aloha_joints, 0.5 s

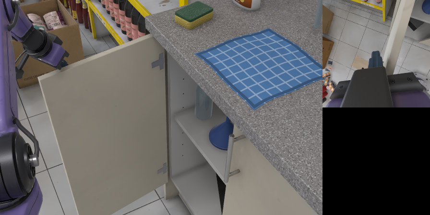R joints -16 -16 70 64 -42 28 80, 657 284 842, 50 -6 -87, -22 -97 -6, 0. Camera -109 -267 1506, 70 25 -67, 31 -95 -3
[-0.278, -0.278, 1.219, 1.116, -0.729, 0.496, 1.391, 0.00]

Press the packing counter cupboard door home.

[-0.179, -0.367, 1.129, 1.324, -0.763, 0.708, 1.382, 0.01]
